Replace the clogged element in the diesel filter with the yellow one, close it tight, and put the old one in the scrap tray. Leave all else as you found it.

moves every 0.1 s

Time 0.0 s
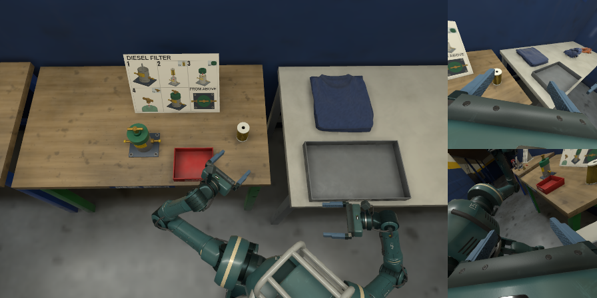C568 R590800297405530507514525596110e667840251 L510773346561533572577499436110e440821304

hold
R500498500 L500498500
R500493500e500493500 L500493500e500493500
R500486500e500486499 L500487500e501487500
R500480500e500480499 L500480500e501481500
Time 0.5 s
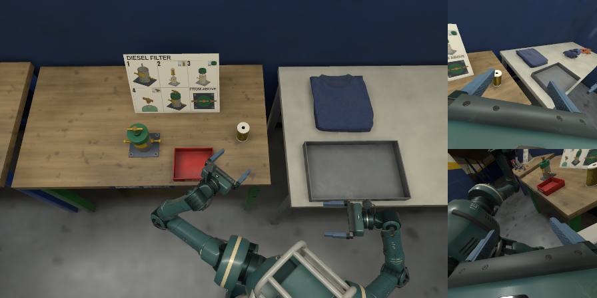C568 R590796297405530507514525596110e667837252 L510770346561533572577499436110e440817304

R500476500e500477501 L500476500e499475500
R500473500e501475503 L500472500e497471499
R500475500e501477502 L500475500e498474499
R500478500e500479500 L500478500e499478500
R500480500e500480499 L500480500e501480500
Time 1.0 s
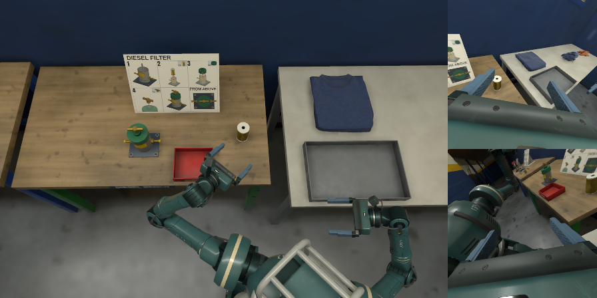C568 R590782298405530507515525596110e667824252 L510756346561533572577499436110e439804303

R500480500e500479499 L500480500e501480500
R500478500e500478500 L500478500e500478500
R500478500e500479500 L500478500e500479500
R500479500e500479500 L500479500e500479500
R500480500e500480499 L500481500e501481500
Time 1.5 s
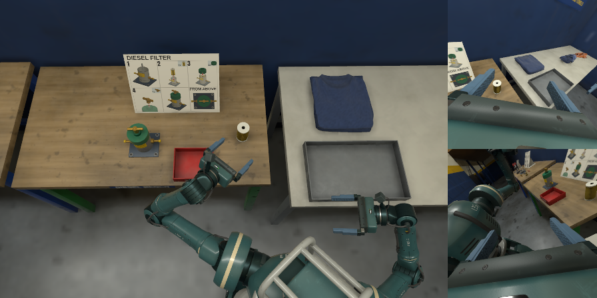C568 R590772298405530507515525596110e667813252 L510746346561533572577499436110e439792303

R500479500e500479500 L500479500e500479500
R500480500e500480500 L500479500e501480501
R500484500e500482498 L500483500e502485501
R500491500e499488496 L500491500e503493501
hold
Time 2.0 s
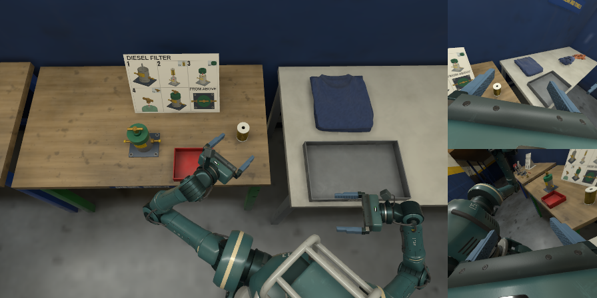C568 R590763297405530507514525596110e667803251 L510737346561533572577499436110e440784304

hold
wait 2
R500499500
hold
B500501500
B500503500
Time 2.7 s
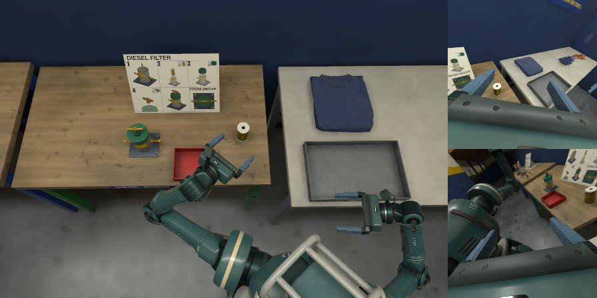C568 R590763298405530507515525596110e667803251 L510737346561533572577499436110e440784304

B499505500
B499507500
B499509500
B499511499
B498513499
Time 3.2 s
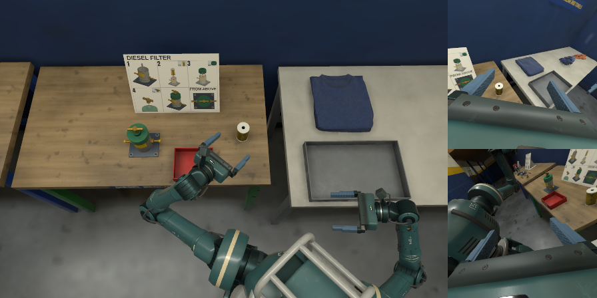C568 R587763299405530507515525596110e663803252 L506737347561533572577499436110e436784305

B498514500
B498515500
B498517500
B497519499
B497521499
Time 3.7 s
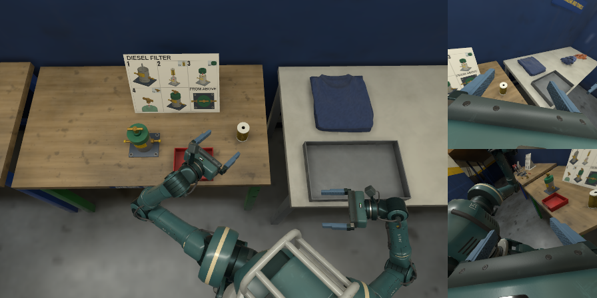C568 R578763301405530507515525596110e655803254 L498737349561533572577499436110e427784307

B497522499
B497524500
B497525500
B497526499
B497528499
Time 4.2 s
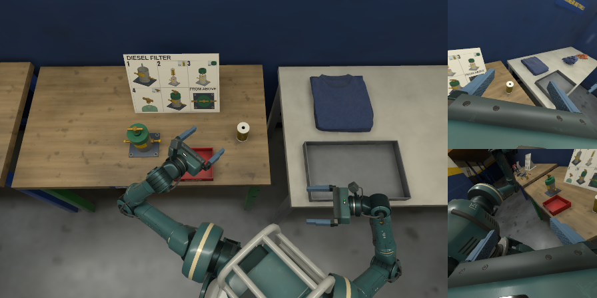C568 R566763304405530507515525596110e642803257 L485737352561533572576499435110e415784310

B496530499
B496531499
B496531499
B496532499
B495534499
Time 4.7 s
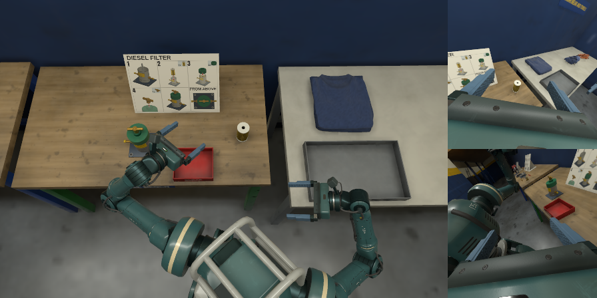C568 R550763308405530507515525596110e626803261 L470737357561533572576499435110e399784315

B495536499
B495536499
B496537499
B495538499
B495538499
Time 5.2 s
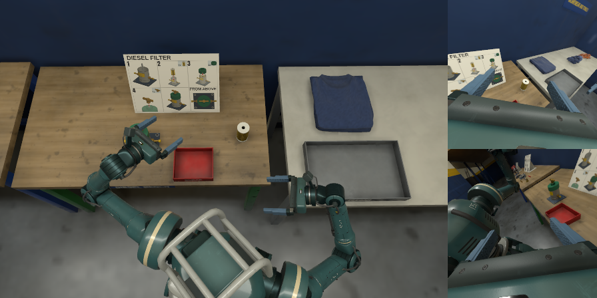C568 R531763313405530508516525596110e607803265 L451737362562533571576499435110e380784320

B495539499
B495540499
B495540499
B495540499
B495541499
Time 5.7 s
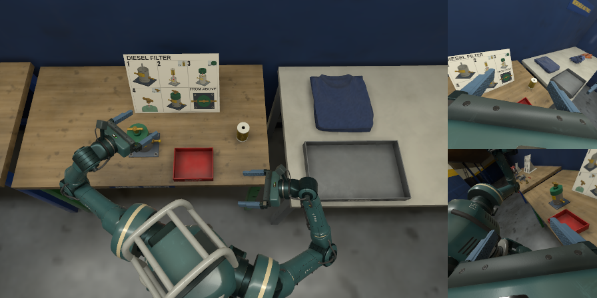C568 R510763318405530508516525596110e587803270 L430737368562533571576499435110e360784326

B494542498
B494542498
B495542499
B495541499
B495541499
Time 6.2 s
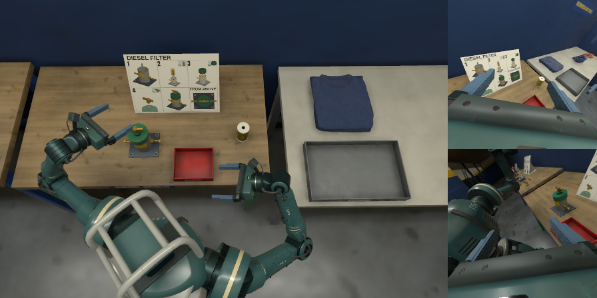C568 R489763324405530509517525595110e565803276 L409737374562533571575499434110e338784333

B494542499
B495542499
B495541499
B495541499
B494540499
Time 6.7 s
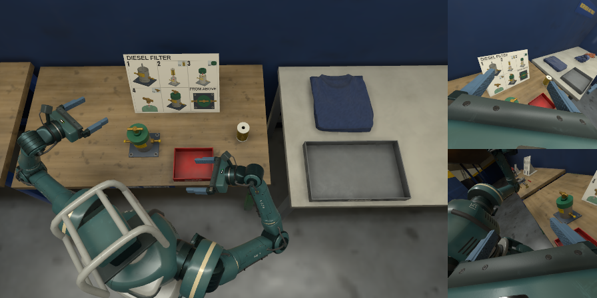C568 R468763329405530509517525595110e543803281 L388737380563533570575499434110e317784339

B495540499
B495539499
B495539499
B495538499
B495537499
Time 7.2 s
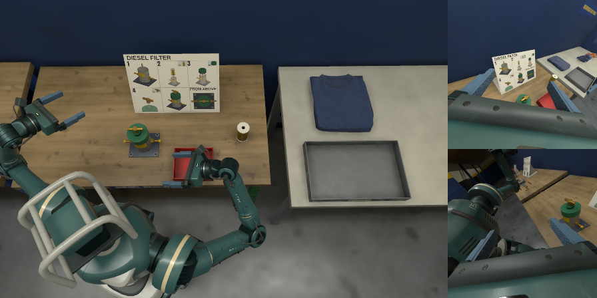C568 R448763335405530509517525595110e523803286 L368737385563533570575499434110e297784345

B495536499
B496536499
B496535499
B496533499
B496532499
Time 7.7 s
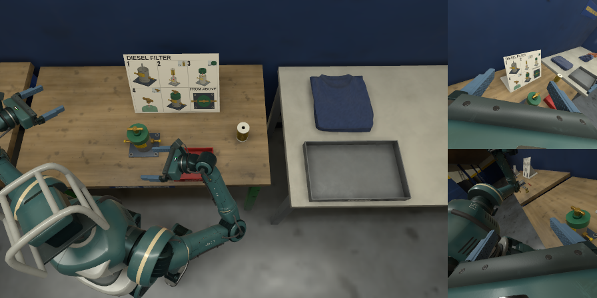C568 R429763340405530510518525595110e505803291 L350737391563533570575499433110e279784351

B496531499
B496530499
B496528499
B496527499
B497526499
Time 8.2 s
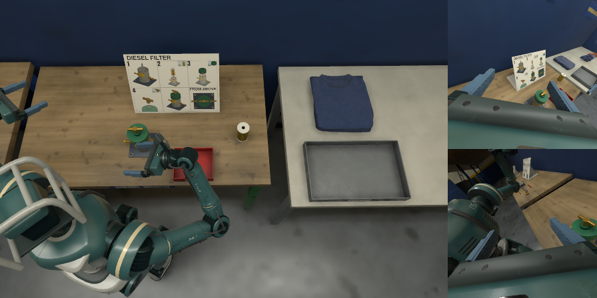C568 R416763344405530510518525595110e490803295 L337737395563533570574499433110e264784355

B497524499
B497522499
B497521500
B498520500
B498518500
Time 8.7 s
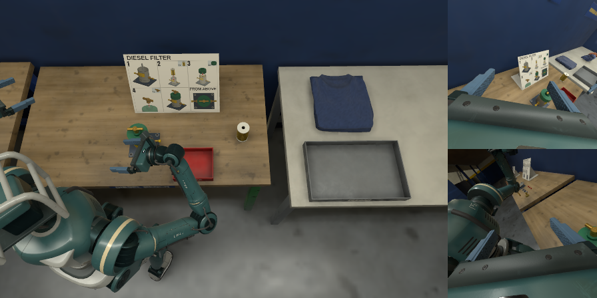C568 R403763347405530510518525595110e478803298 L324737399564533570574499433110e253784359

B498516499
B498514499
B498513499
B498511500
B499510500
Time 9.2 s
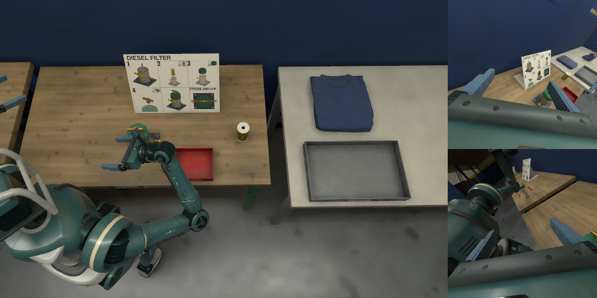C568 R396763349405530511518525595110e471803300 L317737401564533569574499433110e246784361

B499508500
B499506500
hold
B500502500
hold
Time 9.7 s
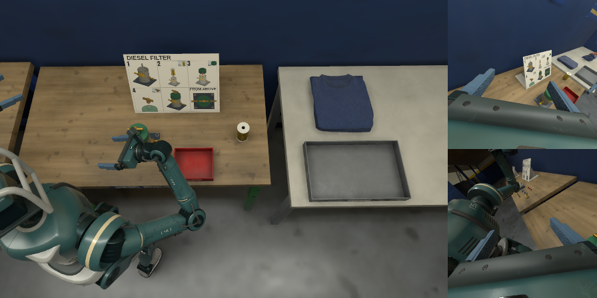C568 R393763350405530511518525595110e468803301 L315737401564533570574499433110e243784362

hold
hold
hold
hold
hold
Le503502503
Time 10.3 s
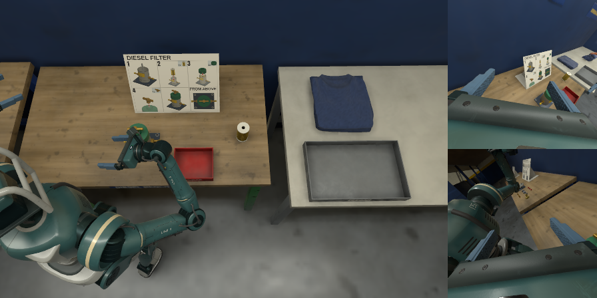C568 R393763350405530511518525595110e468803301 L315737402564533570574499433110e243784362

Le508506509
Le514507514
Le516507516
Le517507516
R504502501500501499500 L504503500499500501475
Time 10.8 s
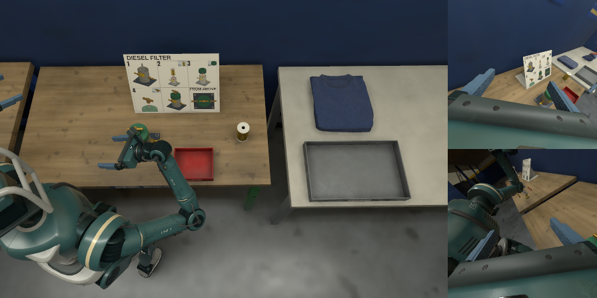C568 R393763350405530511518525595110e468803301 L315737402564533570574499433110e250787369

R515506504500505498500 L515510500497501505500
R526511507500508496500 L526518499494503508500e496484502
R535514509501511494500 L536524499492504511500e498478507
R541517511501513494500 L540528500491504512500e509477516
R544518512501513493500 L542530499490505513500e522480525
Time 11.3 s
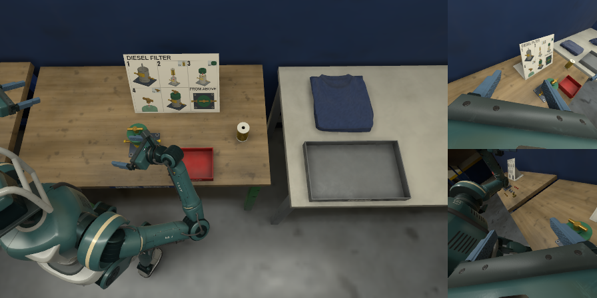C568 R408769354411537526535522591110e473802290 L329747402560551562571502429085e250779373

R545519512500514493500 L545530499489506514500e530482530
R546519513500515492500 L546531499489505514500e536483530
R548519512501515492500 L546532498490505514500e539484527
R548519512501515492500 L546532498490505515500e539482524
R548520512500515493500 L546532498489505515500e540481521
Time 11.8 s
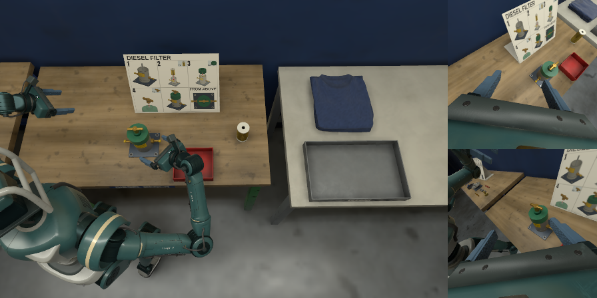C568 R432779361427548548561514578110e476800276 L353764401548576544563506422085e269769388

R548520512500515492500 L546532498489505514500e544484518
R549519512501515492500e502498486 L546532498489506514500e546486515
R549518512501515492500 L546531498489506514500e550488513
R547518511500514493500 L546531498489505515500e552487508
R540515509500512494500 L546530498489505515500e555488505
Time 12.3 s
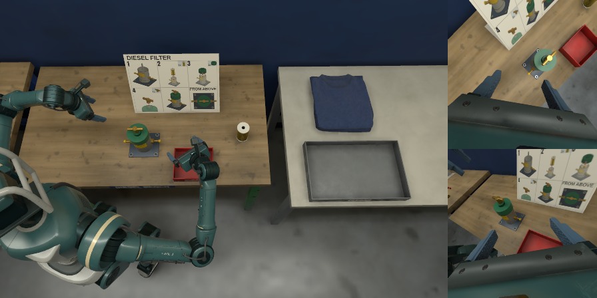C568 R458789368449556566581504559110e477798269 L377781401528593524554505416085e294761396

R530512507501510495500 L545531497489505514500
R517507504 L545531497489505514500e559496496
R506502501500502499500 L544529497489505513500e557492492
L537522498491504511500e550496489
L527517498493503508500
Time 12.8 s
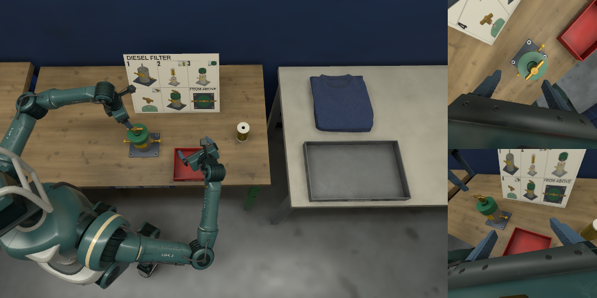C568 R467792370458557570586500551110e477797267 L399795400504600504546502411085e324758393

L515512499496502504500
L507505500
hold
L501500499
hold
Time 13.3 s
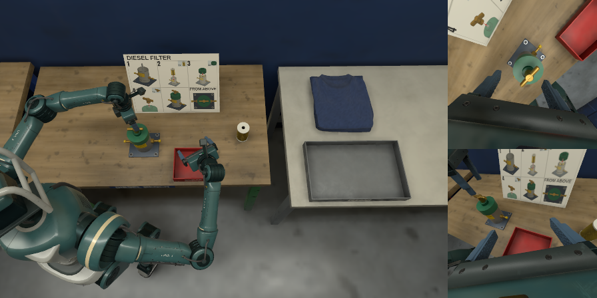C568 R466792370458557570586500552110e477798267 L403798400500600500544500410085e330759391

hold
L501514499
L502529499
L501534500
L502529502
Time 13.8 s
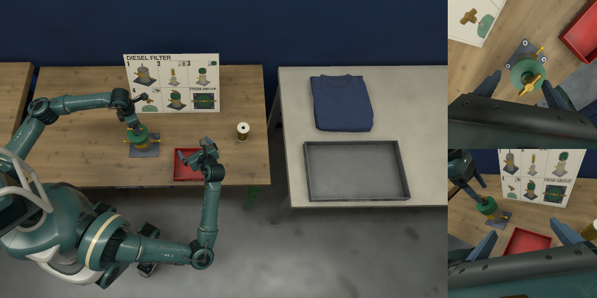C568 R466792370458557570586500552110e477798267 L404809399500600500544500410085e330764391

L506517513
L509506524
L500500530500499500500
L486500529
L473499521
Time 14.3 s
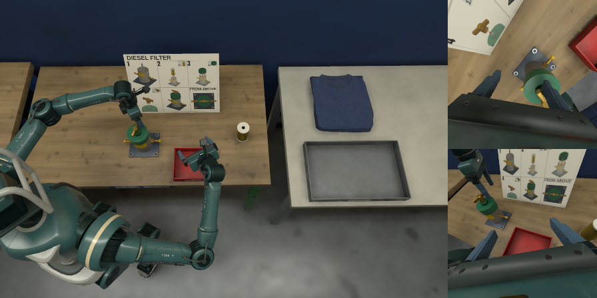C568 R466792370458557570586500551110e477798267 L402812411500600500545500411085e331765391

L466499508500499500500
L467499491500499500500
L474500478500499500500
L487500469
L501500466
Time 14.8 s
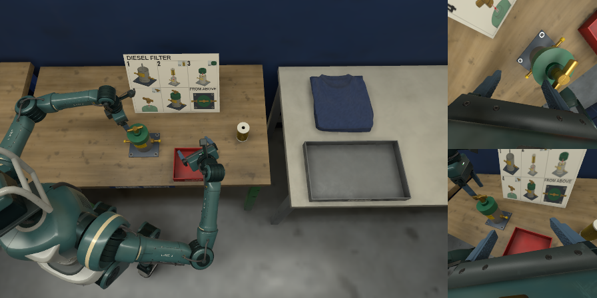C568 R466792370458557570586500552110e477798267 L390812403501600501547500412085e316766395

L517500471499499501500
L527500479
L532499494
L532499509500499500500
L524500523
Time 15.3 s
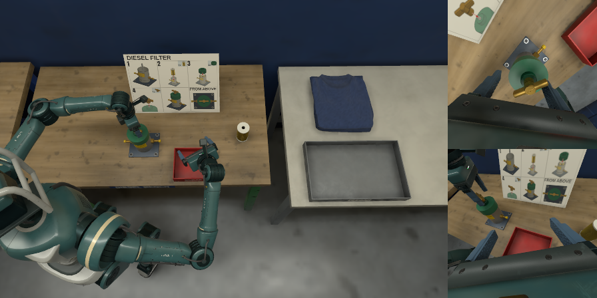C568 R466792370458557570586500552110e477798267 L404812399500600500548500412085e329766392

L513500531
L496500533500499499500
L482500529
L470500519501499500500
L466499506501499500500
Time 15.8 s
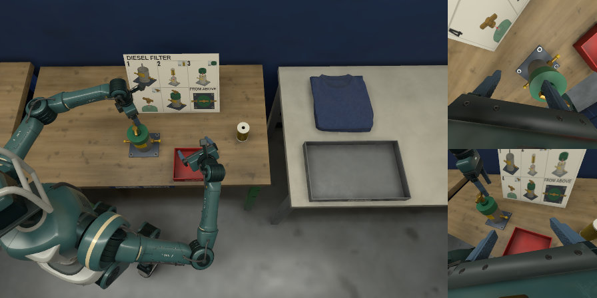C568 R466792370458557570586500552110e477798267 L398812412500600500549500413085e327765392

L468500489
L475500476500499500500
L489500468
L503499466499499501500
L518500472
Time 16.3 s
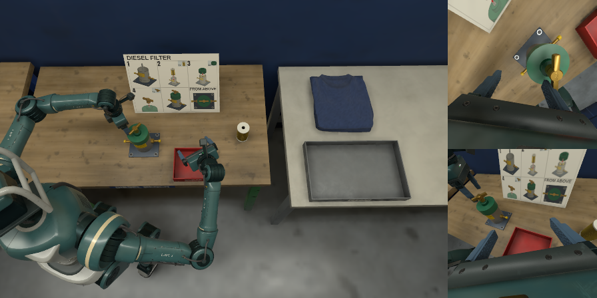C568 R466792370458557570586500552110e477798267 L390811401500600500551500414085e316766395

L529500481
L533500497500499500500
L531500511
L522500525500499499500
L510499532
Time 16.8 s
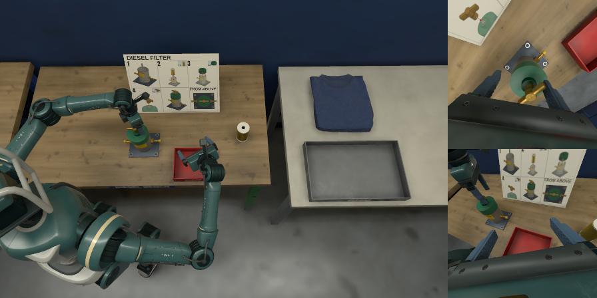C568 R466792370458557570586500551110e477798267 L405811403500600500552500415085e331765391

L493499533
L480500528501499500500
L469500516501498500500
L466500502
L469500487
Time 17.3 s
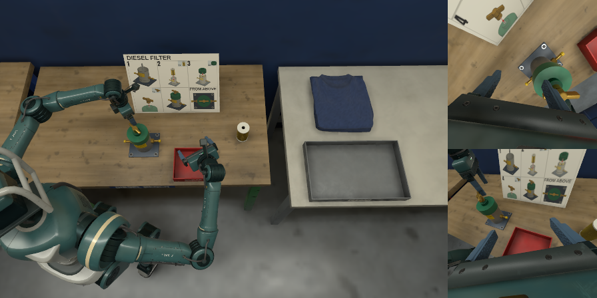C568 R466792370458557570586500552110e477798267 L393811411500600501554500416085e322765394

L477500475499499500500
L491500467
L506499467
L521499473500500501500
L530500483
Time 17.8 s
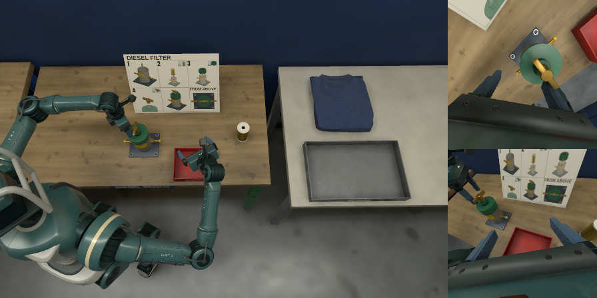C568 R466792370458557570586500552110e477798267 L393811397500600500555500416085e318766395

L533500499500499500500
L530500514
L520500526
L507500533500499500500
L491499533
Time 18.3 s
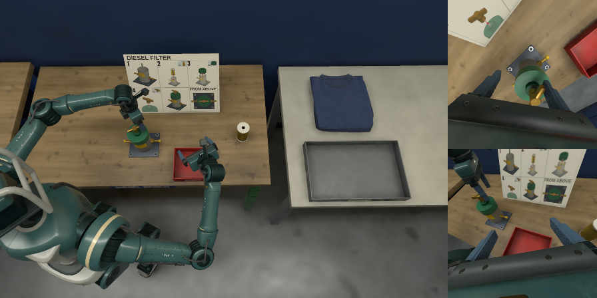C568 R466792370458557570586500551110e477798267 L404811407499600500556500417085e332764391

L478499526500499499500
L469499514500498499500
L466500500
L470500484
L479500473500499500500
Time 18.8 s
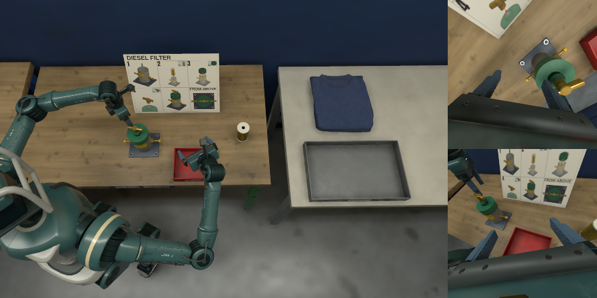C568 R466792370458557570586500552110e477798267 L389811407501600500558500418085e317765395

L494500467
L509500468
L521500477500500501500
L526500488
L520500496499499500500
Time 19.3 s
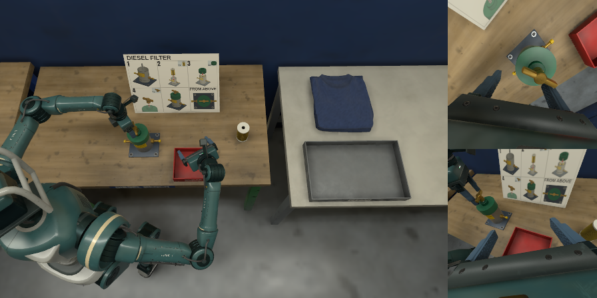C568 R466792370458557570586500552110e477798267 L395811396500600501559501419085e321765394

L510500500
hold
hold
hold
L502500490500502500500
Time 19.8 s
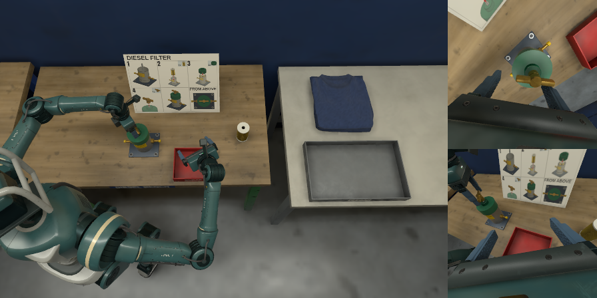C568 R466792370458557570586500552110e477798267 L398811396500600500559500419085e323765393

L505500483500504500500
L511500490500504500500
L516500504500503500495
L514500508500502500500
L507500504
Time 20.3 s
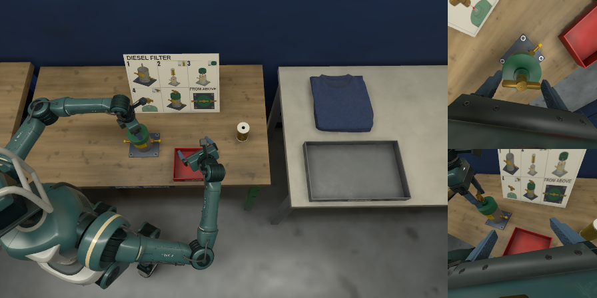C568 R466793370458557570586500551110e477798267 L404811394500600500554500416080e329765392

hold
hold
L500500501500500500460
L500500501500500500460
L500500500500500500460
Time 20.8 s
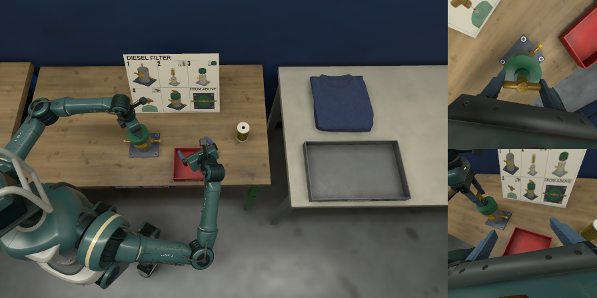C568 R466792370458557570586500552110e477798267 L404811394500600500554500416068e329765392

L500500499500501500490
L500499499500499500490
L500499499500492500490
L500498499500483500500
L500498499500467500500
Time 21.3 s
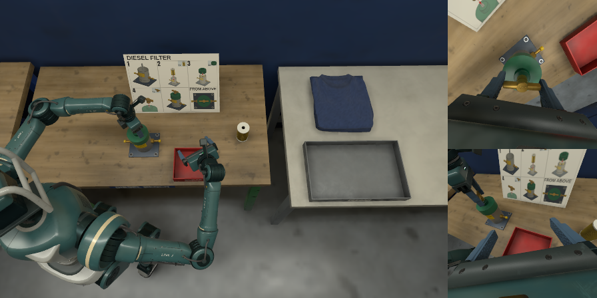C568 R466793370458557570586500552110e477798267 L404811395500600500564500423068e329765392

L500498499500452500500
L501498499500445500500
L501498498499444500500
L501498498499443500500e502506499
L502498498499446500500
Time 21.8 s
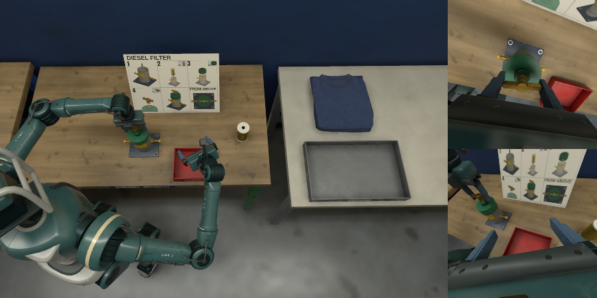C568 R466793370458557570586500552110e477798267 L403810395499600500598501518068e330766391

L502498498500459499500
L502498498500473499500
L502498498499480499500
L502497498499483499500
L502496499500487499500
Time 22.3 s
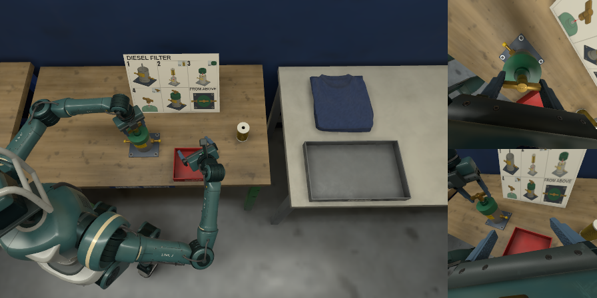C568 R466792370458557570586500552110e478798267 L404810394500600500581500559068e330767391

L502496499500491500500
hold
hold
hold
L499493500
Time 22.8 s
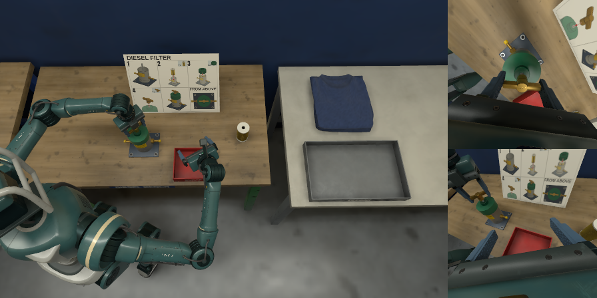C568 R466792370458557570586500552110e478798267 L404809394500600500577500564068e330766391

L499486501
L494481503502502500500
R498500500 L488481505505505500500e489482504
R491502502500501500500 L479484510508508501500e479477506
R481505504 L472488515511511502500
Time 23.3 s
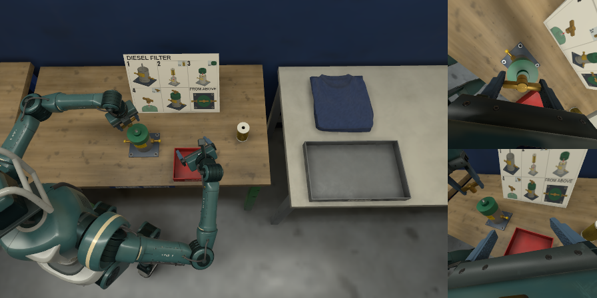C568 R464793370458557571586500551110e477798267 L397800397499600509583495556068e325759393

R472509506500502500500 L468490517512513502500
R466511508500503500500 L466491517513513502500
R463512508500503500500 L466491517514513502500
R462511508500502499500 L466491517514514502500
R462511507500502500500 L466491517514514502500
